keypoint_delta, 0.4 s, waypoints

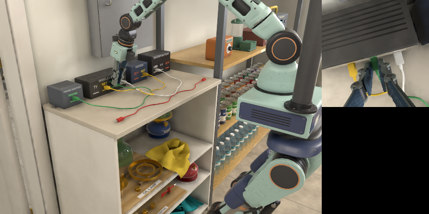R -196 408 1279, -27 94 21, 61 0 80, 14. Base. Camera 1315, 0 39 92, 100 0 0

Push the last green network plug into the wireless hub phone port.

R500501500487500485513500518
